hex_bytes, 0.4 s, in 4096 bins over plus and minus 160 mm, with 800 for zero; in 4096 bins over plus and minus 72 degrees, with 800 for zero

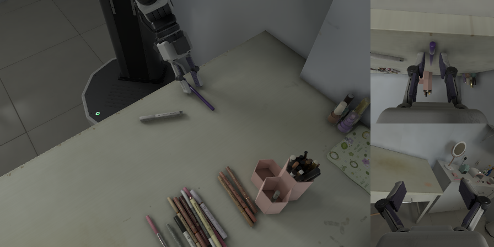R -657 266 438, 27 7 -96, -86 -43 -27, 96. L 3 587 519, 39 77 -50, 79 0 61, 27. Camera 607, -2 83 56, 100 3 0

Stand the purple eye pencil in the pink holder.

8008008008008008000008088008047FF7FE801D22
